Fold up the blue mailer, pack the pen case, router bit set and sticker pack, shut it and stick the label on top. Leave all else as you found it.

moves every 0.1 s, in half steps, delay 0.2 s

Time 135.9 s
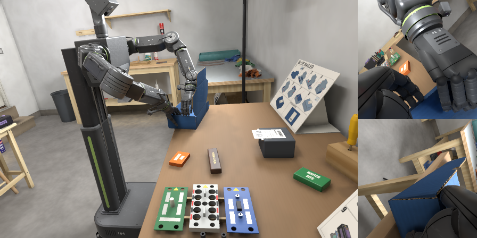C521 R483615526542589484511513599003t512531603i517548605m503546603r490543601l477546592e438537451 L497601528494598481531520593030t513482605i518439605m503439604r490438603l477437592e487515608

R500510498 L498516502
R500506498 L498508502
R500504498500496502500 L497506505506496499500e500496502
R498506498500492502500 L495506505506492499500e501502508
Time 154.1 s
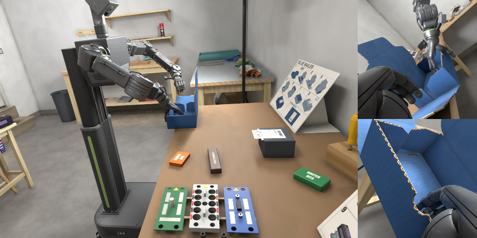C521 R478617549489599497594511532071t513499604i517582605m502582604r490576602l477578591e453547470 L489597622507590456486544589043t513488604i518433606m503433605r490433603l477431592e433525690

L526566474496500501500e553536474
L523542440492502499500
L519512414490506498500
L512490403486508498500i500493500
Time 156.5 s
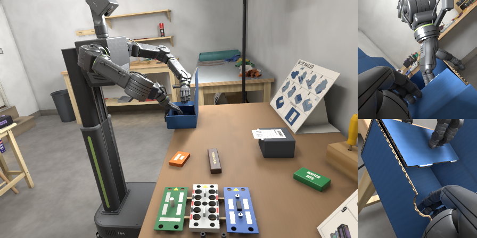C521 R478617549489599496594511532070t513498604i516582605m503581604r490576602l477578591e453547470 L495603577497588453507547588046t512491604i518432606m503433605r490433603l477431592e465536668

L500506498504500499500r500499500
L493510497514500500500m500498501
L488516498528502498500t500496500i500502500m500501500r500504500l500504500
L484520498536502499500t501492499i500504499m500504499r500506500l500505500
L482524501540502498500
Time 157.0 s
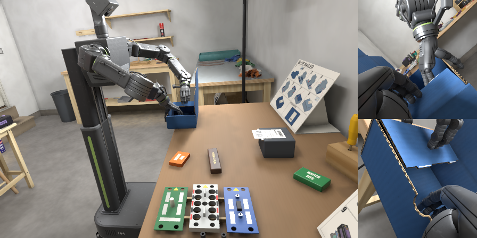C521 R478617549489599496594511531070t513498604i516582605m503581604r490576602l477578591e453547470 L495603577497589455507545589047t512491605i518432606m503431605r490432603l477431592e466535668

L486532502542504498500i500504499m500505499r500503500l500503500
L494536501540506496500t502493500i500504500m500504500r500502499l500503500
L500532500532508497500t502494500i500504500m500504500r500503499l500503500
L502522502522506497500t501495500i500504500l500503500
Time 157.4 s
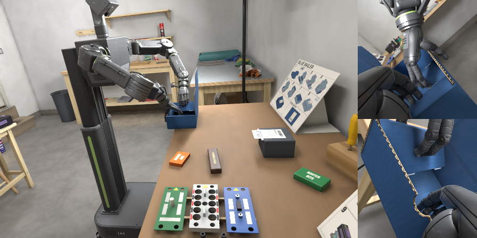C521 R478617549489599496594511532070t513498604i516582605m503581604r490576602l477578591e453547470 L492607577498597476509524597039t512487604i517435605m503434605r490437603l477436592e473524662

L501514504516504498500t500493499i500504500m500504500l500503500
L501512506514504498500t500492499i500505500m500504500l500503500
L501512506514504498500t500492498i500506499m500504499l500503500
L501512504514504500500t500491498i500507499m500505499l500503500
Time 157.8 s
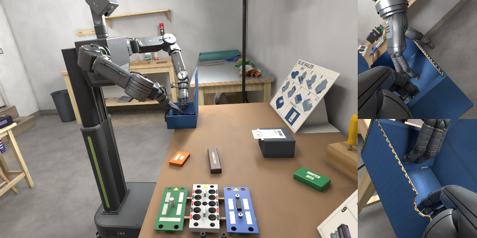C521 R478617549489599496594511532070t513498604i516582605m503581604r490576602l477578591e453547470 L492611578499600492512508599031t513483604i517439605m503438605r490439602l477439592e479518653

L501508504t500491498i500507498m500505499r500501500l500503500
L501504504t500491499i500506499
L501502506502502500500t500490498i500507499m501504500l500502500
L501502508t500489498i500508499r500501500
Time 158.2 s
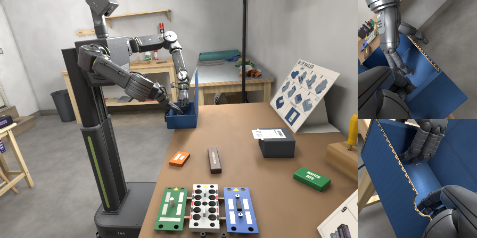C521 R478617549489599496594511532070t513498604i516582605m503581604r490576602l477578591e453547470 L492613579500600499515501599022t513477603i517443604m503443604r490440602l477443592e481514648

L501502508t500488497i500510498m500507499l500502500
L501502508t500488497i500512497m500508498r500501500
L501502510t500488496r500501500
L501500510500502502500t500487495i499513496m500508497r500502500
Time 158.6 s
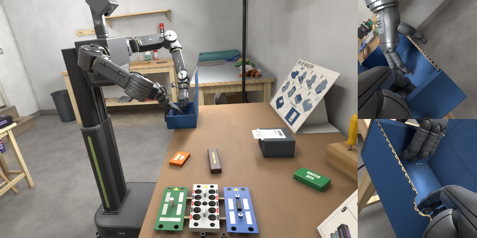C521 R478617548489599496594511532071t513498604i516582605m503582604r490576602l477578591e453547470 L492613580501600500516500599020t513475603i518442605m504442605r490441602l477445592e481513648

L500500512t500486495m500509497
Lt500486495i499515495r500502500
L502500510t500485495i500517495m501511496r500503500
L502500510t501485494m501512495r500503499
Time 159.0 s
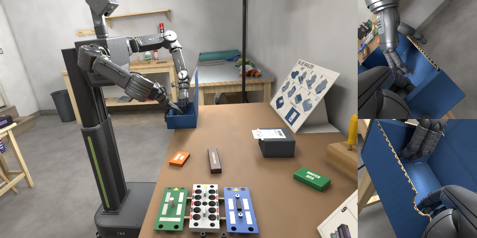C521 R478617548489599497594511532071t513499604i517582605m503582604r490576602l477578591e454547470 L492612580500600500516500599018t513473603i517442605m503442605r490442602l477446592e480514649

Lt501484493i500518494r500504499
Lt501483493i499518494
Lt500482493i499519494m501512496
Lt501481492m501512495
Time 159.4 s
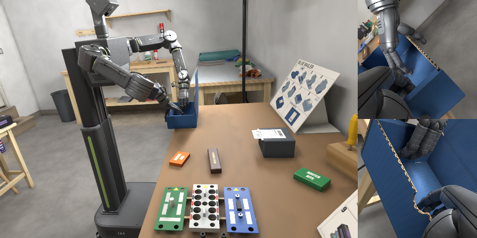C521 R478617549489599497594511532072t513499604i517583605m504583604r490576602l477578591e454547471 L492612581500600500516500599018t513473603i518442605m503442605r489443602l477446592e480513649

Lt501480491i499519493
Lt501478491i499519493m500512495r501503499
hold
Lt501475489i500522492m500515495r501504499l500501500
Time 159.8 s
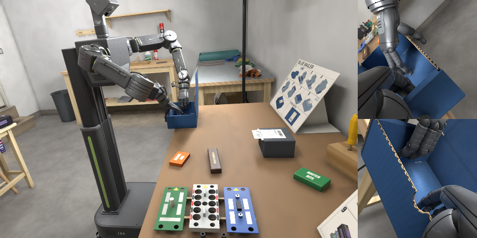C521 R478617549489599497594511532072t513499604i517584605m504583603r490576602l477578591e454547471 L492612581500600500516500599017t513473603i517443605m504443605r489444602l477446592e480513649

Lt502474488i500522492l500503500
hold
Lt503475488i500514495m500506499l500504500
Lt503475487i500515494m500507498r499501500l500504500
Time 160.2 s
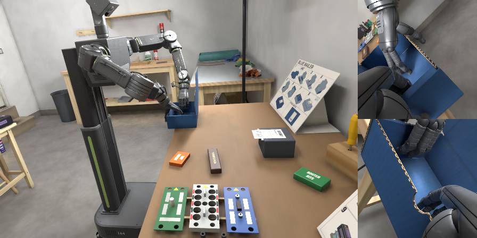C521 R478617549489599497594511532072t513499604i517583605m504583603r490576602l477578591e453547470 L492613582500600500516500599004t512468602i517452603m504451603r490447601l477447592e480513649

hold
Lt503473486i499517493m501509497l500503500
L500502498
L500508498m501509496r500501500l501503499
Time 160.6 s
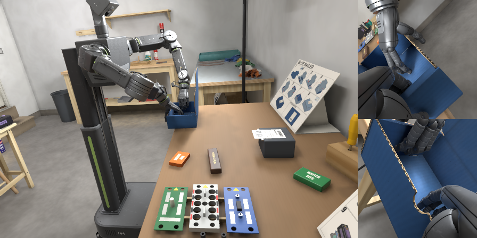C521 R478617549489599497594511532071t513499604i517583605m504583603r490576602l477578591e453547470 L492612582500600500516500599004t512468603i518452604m503452604r490448601l477452592e480513649

L498514498
L498520498
L498524498
L500530500t504470483m500507497r500501500
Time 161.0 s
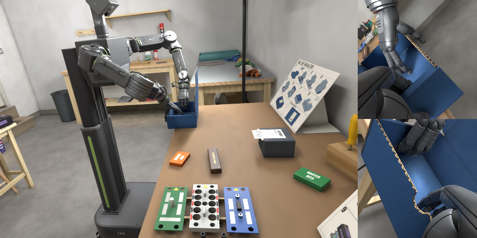C521 R478617549489599497594511532072t513499604i517583604m504583603r490576602l477578591e453547470 L492613582500600500516500599003t513469603i518453604m504453604r489449601l477453592e480514649

L500532500
L500530500
hold
hold
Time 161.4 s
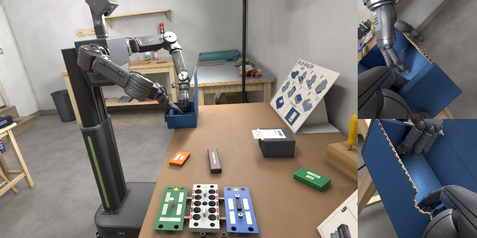C521 R478617549489599496594511532072t513499604i517584604m504583603r490576602l477578591e454547470 L492614582500600500516500599003t513469603i519453604m504453603r489450601l477454591e480515649

R497512494 L500514500
R497502494i501498501r500501500 L500506500
R497494494t500498500i501498501m499498502r500504500l499503499 L500500500
R497486496t500497500i500499501m499499502r500506500l499505498 L500494500
R503486495r500506500 L506494499
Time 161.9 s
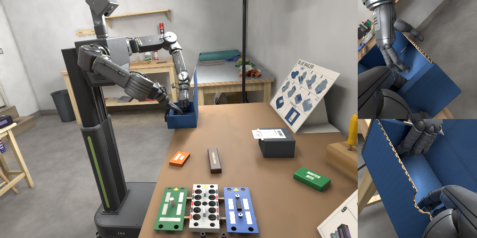C521 R478616549488599496594512532073t513499604i517584604m504584603r490576602l477578591e454547470 L492614582500600500517500599003t513468603i519453604m504453604r489450601l477453592e480515649

R512490498 L514496498500502498500
R522496497500502502500t500499500 L526496496
R532498497500504500500 L536498495500504498500
R538500496 L542498494
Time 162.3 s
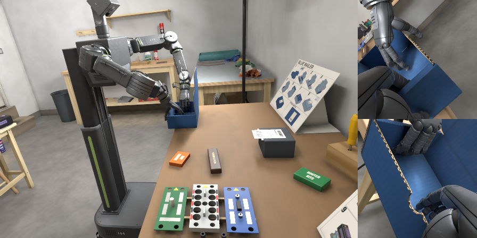C521 R479615548485599495594515532075t513496604i518583605m503583605r490583602l476583589e454546470 L494614582499600500517500599004t513468603i519452605m504452604r489450601l477453592e480515649

R542500498 L544500493
R538500496500502500500e505496503 L542500494500502500500e503526493
R534498497500504500500e512488510 L536500495e500530498
R522500497 L524500498e498524502
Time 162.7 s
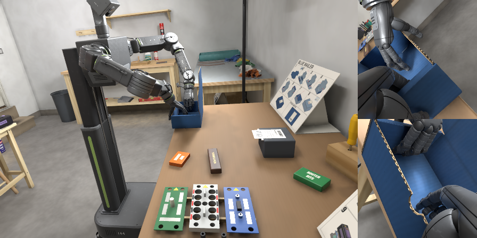C521 R485615548485599495594516530075t513495604i517583605m503583605r490583602l476583589e455545471 L501614581500600500519500598004t513468603i519452605m504452604r489450601l477453592e481517647

hold
R500500500
hold
hold
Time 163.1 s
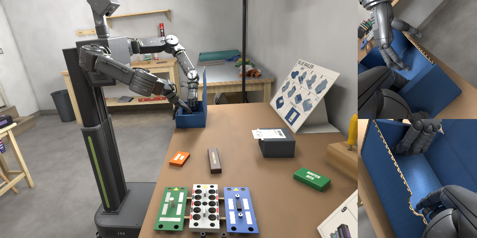C521 R490615547485599496595516528075t513495604i517583605m503583605r490583602l476583589e457543472 L506614580499600500520500598003t513468603i519452605m504452604r489450601l477453592e481520647

hold
hold
L496500499
R496500499 L494498499t504471484i498517492m500509496r500501500
L494498499
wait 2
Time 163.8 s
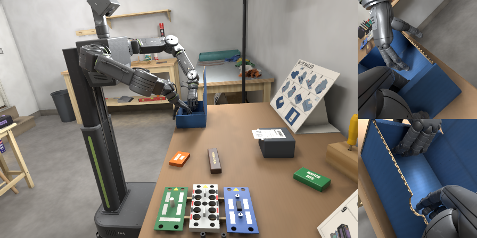C521 R490615547485599496595516528075t513495604i517583605m503583605r490583602l476583589e457543472 L506614580500600500520500598003t513468603i518452605m504452604r489450601l477453592e481520648

R492480501502498498500t500498500i500502500m500502500r500502500l500502499 Lt504476489i502515494m500507497r500501500l500501500
R486458502503496493500m500503500r500503500 Lt501490497i501506498m500503499l500499500
R486436500505490481500l500502499 L498492500t500501500i500499500m500499500r500499500
R488424498510486470500 L498482498t500500499i499500500m500500499r500499500e497496507
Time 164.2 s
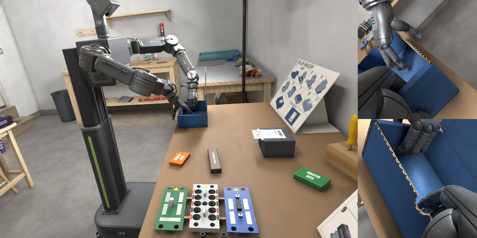C521 R490614547485599496594516529076t513495604i518584605m503583605r490584602l476583588e457543472 L505614580500600500520500598004t512468603i515452605m504452604r489451601l477454591e481520648

R491416497513482464500 L498470498i499500500m500499500r500498500l500499500e496490511
R490418489515482463500t500504500i500499500m500498500r500498500l500498501 L498460498t500499500e494488517
R491438453510490474500t500506500i500497500m500496500r500496500l500496502 L496454501t500502500i499497500m500497500r500496500l500496500e494482513
R488462409504500487500i500497500m500496500 L498452500t500504500i500496499m500497500r500496500l500495500e492480515
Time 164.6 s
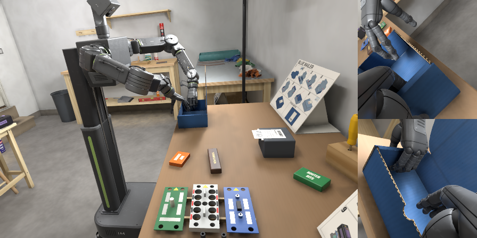C521 R488602547500600500593500536080t513493604i518586605m503586605r490586602l476585587e454540466 L506611580500600500520500598007t512471603i514450605m504451604r489451601l477453591e481519649

R487480375501508496500t500504500i500496500m500495500r500496500l500497501 L498450500t501511500i500490500m500491500r500490501l499488500e494476511
R485486363500510500500i500496500m500495500r500496500l500497501 L498452500t501505501i501496501m500496501r500496501l500493500e494478511
R485486363500512500500i500496500r500496500 L498452498t500507501i502493501m500493501r500492501l500491500e495476507
R487486373500510500500t500507500i500499500m500499500 L498456498t500506501i502493500m500493500r500494501l500492500e494488511
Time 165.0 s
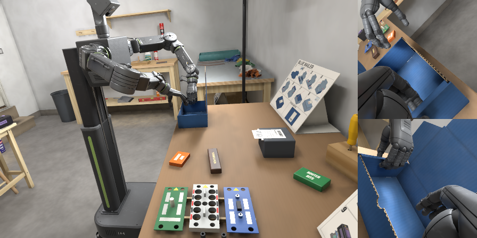C521 R487593535511599505592488538069t513499604i517581606m503581605r490582602l476581589e442534452 L506603580500600500520500598016t512475603i514446604m504446605r489445601l477447592e479515652

R490490410500508500500t500501500m500499500 L496470501500502500500i502494500l500493500e489516522
Rt500499500i500499500 Lt500504500e486546530
Ri500499500e491496495 Li501499500e484568529
Le482574527
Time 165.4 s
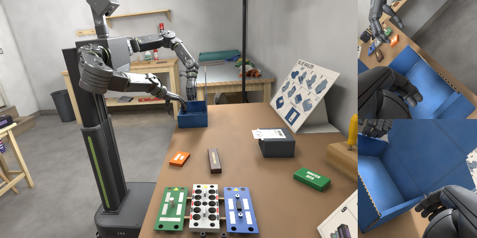C521 R485591513512599505594487533062t513504605i517579606m503578605r490578602l476579590e422527440 L505596580500600500520500598033t512483604i516438605m504438605r489437602l477436592e477512654

R500500502 Le479578523
Le478580517
Le475582512
Le475584506
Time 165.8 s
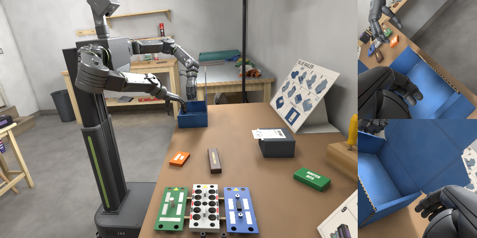C521 R486591511512599504594488532064t513501605i517578606m503577605r490578602l476579590e421527440 L506595580500600500521500598036t512485604i517437605m504436605r489436602l477435592e474524659

Le474584500
Le473584494
Le474584486
Le472584478
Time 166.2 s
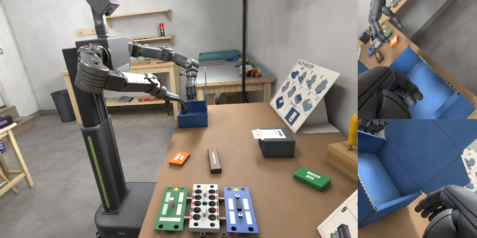C521 R485591511512599504594488532064t513501605i517578606m503577605r490578602l476579590e421527440 L505595580500600500521500598036t512485604i517437605m504436605r489436602l477435592e470539661

Le469586470
R496498486 L499498508502494500500t500504500i500496500m499496500r500496500l500496500e468574477
R494494444500504500500 L496494527502482500500t500510500i500490500m499490500r500490500l500490500e469534509
R499490403500510500500 L493490548502468500500t500511500i500489500m500489500r500488500l501491500e466494546
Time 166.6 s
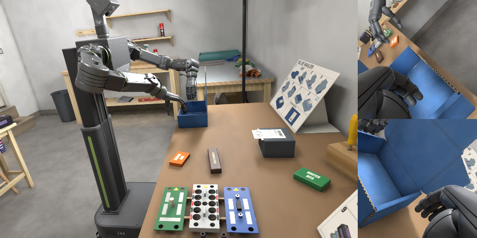C521 R485591511512599504594488532064t513501605i517578606m503577605r490578602l476579590e421527440 L505595580500600500521500598036t512485604i517437605m504436605r489436602l477435592e465553658

R523492385500514500500 L489486562504460499500i500492500
R552496387500518500500 L488486567504458499500l500497499
R577502391498520500500 L490488568504456501500
R589502393498520500500 L494488568502456502500
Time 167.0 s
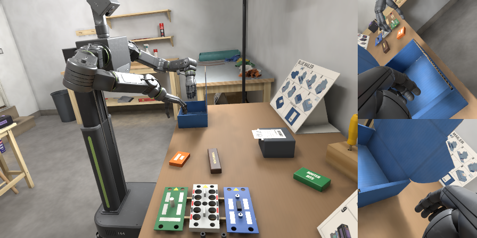C521 R486590498512599504595488528064t513501605i517578606m503577605r490578602l476579590e411524437 L505594587500600501505499600057t512495604i518426605m504426605r489425602l477424592e458556664

R589504395498520500500 L492488568502456502500
R585504396500520498500e540490508 L490486566502458502500
R575510392500520498500e540496510 L488486567502458502500
R566518387498518498500e538498510 L490488566504458501500
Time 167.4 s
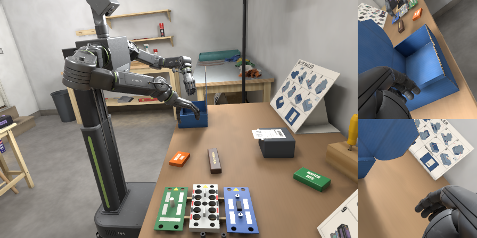C521 R501591479511599503598489517064t513501605i517578606m503577605r490578602l476579590e413523437 L503592599499600503478497598059t512497604i518425605m504425605r489424602l477424591e450550674

R553530383498518498500e534506511 L490488566504458501500
R541538383498516498500e536506513 L491488558504460499500e458468531
R531538394498514498500 L493488550502466500500e451526511
R525534409498512498500 L495490545502470500500e444584488
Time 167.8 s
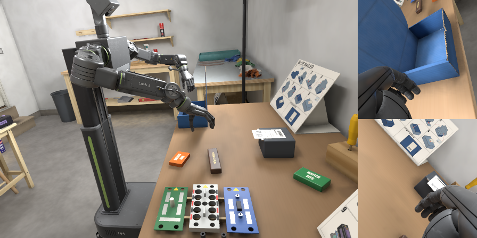C521 R513594460512599501599488506064t513501605i517578606m503577605r490578602l476579590e419522439 L502590610497600504454495588059t512497604i518425605m504425605r489424602l477424591e442542683

R521536424498510498500 L493492546502472502500e443610470
R513552450 L494496539502480502500e458580474
R505564477498504500500 L493500523502488502500e479542483
R499552494
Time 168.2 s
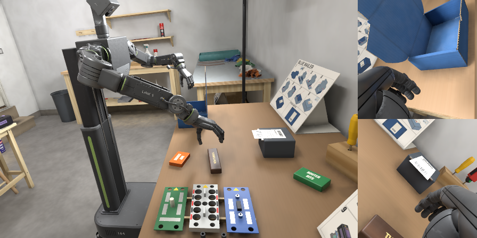C521 R519600442512599500599488498064t513501605i517578606m503577605r490578602l476579590e425524441 L501588618496600504437494578059t512497604i518425605m504425605r489424602l477424591e432550683

hold
hold
hold
hold
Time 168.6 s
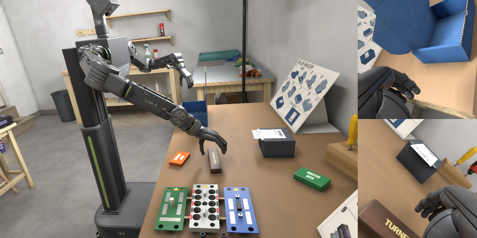C521 R520609439512599500599488496064t513501605i517578606m503577605r490578602l476579590e429528443 L500588621495600505433493574059t512497604i518425605m504425605r489424602l477424591e429556681

hold
hold
R499498504
L498500502
hold
